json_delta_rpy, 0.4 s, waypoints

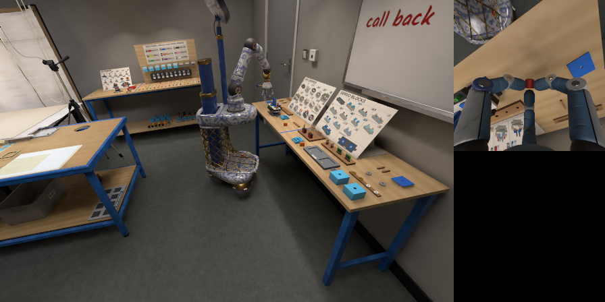R 303 327 814, 0 1 -100, 62 78 1, 12, tips 0 -15 133, 14 9 132, -9 5 130. Base. Camera 366 -1544 1392, -23 82 -53, 97 21 -9

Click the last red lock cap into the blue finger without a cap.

{"arm": {"position": {"x": -0.3, "y": -0.1, "z": -27.6}, "grip": 0.00, "thumb": {"thumb_x": 0.0, "thumb_y": 3.2, "thumb_z": -2.2}, "index": {"index_x": -2.0, "index_y": -4.0, "index_z": -2.0}, "middle": {"middle_x": -0.1, "middle_y": -0.2, "middle_z": -0.1}}, "base": {"forward": -0.1, "left": -0.1, "turn_left": 0.0}}
